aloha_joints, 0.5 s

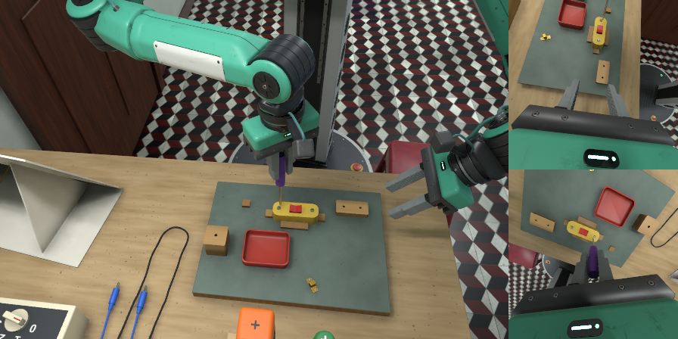R joints 72 5 -80 84 -109 96 31, 558 93 159, 0 0 -100, 72 -69 0, 16. L joints 9 42 -7 106 -100 85 -58, 519 293 102, 14 -65 -75, -98 -21 0, 48. Torso joints 702. Camera 993 222 700, -59 -24 -77, -33 94 -4
[0.161, 0.728, -0.118, 1.854, -1.744, 1.478, -1.009, 0.44, 1.250, 0.082, -1.402, 1.464, -1.906, 1.670, 0.534, 0.14, 0.702]

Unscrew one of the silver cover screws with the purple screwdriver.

[0.161, 0.728, -0.118, 1.854, -1.744, 1.478, -1.009, 0.44, 1.254, 0.082, -1.409, 1.452, -1.902, 1.661, 0.472, 0.00, 0.702]
